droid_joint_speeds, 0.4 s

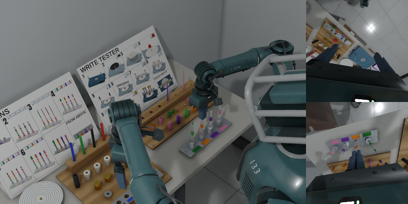R joints 66 86 -66 126 -91 91 -110, 333 -361 990, 0 0 -100, 50 87 0, 2. L joints 126 27 -102 87 -58 97 -122, 452 110 1203, 0 0 -100, 0 100 0, 110. Torso joints 424. Base. Camera 144 819 2134, 23 -71 -67, -96 -27 -4

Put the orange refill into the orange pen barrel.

[0.00, 0.00, 0.00, 0.01, 0.00, 0.00, 0.00, 0.80, 0.00, 0.00, 0.00, 0.00, 0.00, 0.00, 0.00, 0.00, 0.000, 0.000, 0.000, 0.000]
